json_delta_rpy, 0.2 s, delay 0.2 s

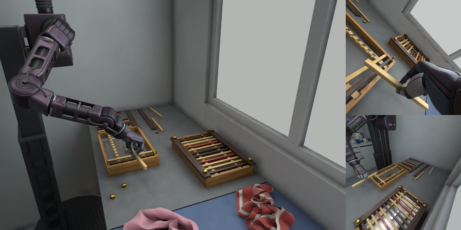R 231 -481 116, 0 -1 -100, 100 -7 0, 0, tips 12 29 105, 13 47 106, 5 37 55, -8 34 50, -17 32 46. Base. Camera -58 -1254 614, 47 79 -38, 86 -51 -1

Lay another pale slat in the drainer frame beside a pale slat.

{"arm": {"position": {"x": 1.7, "y": 12.6, "z": -0.4}, "rotation": {"roll": 0.4, "pitch": 0.1, "yaw": 8.1}}}
